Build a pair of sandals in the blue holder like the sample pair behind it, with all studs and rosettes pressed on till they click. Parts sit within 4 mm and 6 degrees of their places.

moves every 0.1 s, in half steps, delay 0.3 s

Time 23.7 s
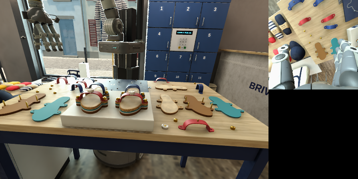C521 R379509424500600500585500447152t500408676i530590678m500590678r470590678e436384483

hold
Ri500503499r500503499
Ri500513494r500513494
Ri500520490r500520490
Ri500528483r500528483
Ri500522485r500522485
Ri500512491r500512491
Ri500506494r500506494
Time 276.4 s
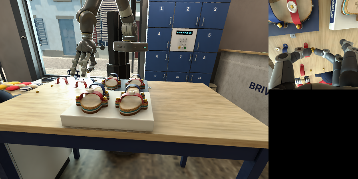C521 R438542428497599486481486403006t500483658i530595676m500513660r470595676e467396494

R603498506502494498500
R605498506502494500500
R605500506500494500500
R605500506
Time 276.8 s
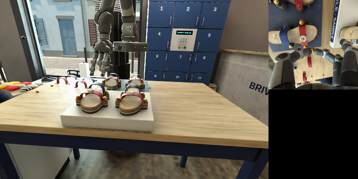C521 R462542429498599486485486402006t500483658i530595676m500513660r470595677e479393495

R603500506500496498500
R605502506500494500500
R605506506500494500500
R601512506
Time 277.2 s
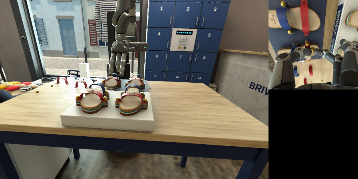C521 R485542430498599486488486402006t500483658i530595676m500513660r470595677e491392496

R585520505500496498500
R564528503e531518484
R540532501500498500500e520520478
R520530500500498500500
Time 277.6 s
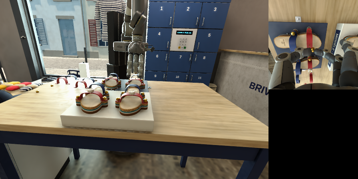C521 R508544432499599486492486401006t500483658i530595676m500513660r470595677e503394496

R506518502
hold
R498500500
hold
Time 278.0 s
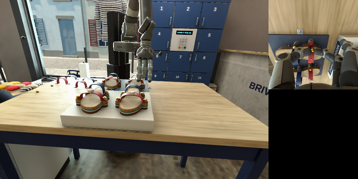C521 R515550432499599486493486401006t500483658i530595676m500513660r470595677e507397492

hold
hold
hold
hold
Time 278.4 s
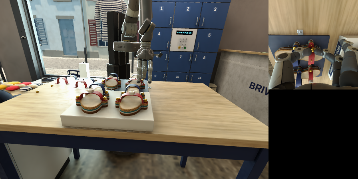C521 R515551432499599486493486401006t500483658i530595676m500513660r470595677e507397492

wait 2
R500518502
R500534502
R500532502
R500520502
R500512502
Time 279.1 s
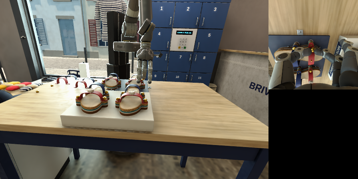C521 R515553432499599486493486401006t500483658i530595676m500513660r470595677e507400489

R500510500
R500506500
R500502500
hold
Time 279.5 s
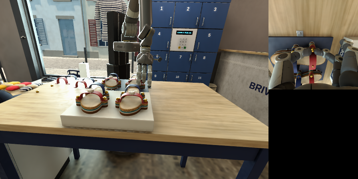C521 R515558433499599486493486401006t500483658i530595676m500513660r470595677e508402487

hold
Rt500503498m500495497
Rt500500501m500499500
Rt500498500m500502500
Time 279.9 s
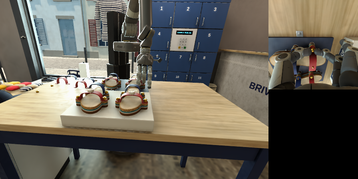C521 R515558432499599486493486401006t500483658i530595676m500513660r470595677e508402486

Rt500497500m500503500
Rt500495500m500505500
Rt500497500i500512494m500505500r500512493
Ri500517491m500503500r500517491
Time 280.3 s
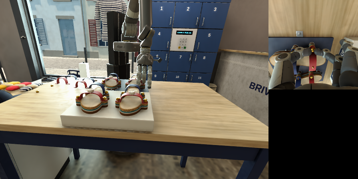C521 R515558432499599486493486401007t500482658i530595676m500513660r470595677e508402486

Ri500517490r500523485
Ri500516489r500517488
Ri500514490r500513490
Ri500510492
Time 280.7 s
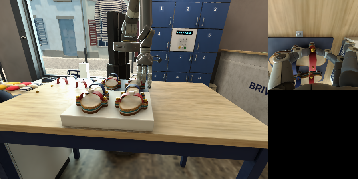C521 R515558432499599486493486401016t500479658i530607670m500518661r470608670e508402486

Ri500506495r500504497
Rr500501499
R500490500
R500474500
